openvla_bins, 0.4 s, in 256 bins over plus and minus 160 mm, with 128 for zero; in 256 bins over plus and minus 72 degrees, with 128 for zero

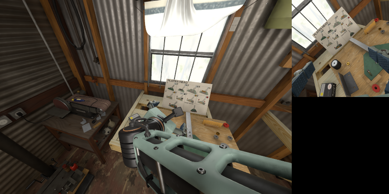R 112 78 453, 47 -7 88, 71 62 -33, 138. Base. Camera 690, 0 -81 -58

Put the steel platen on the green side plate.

143 151 162 122 126 166 255 128 128 128
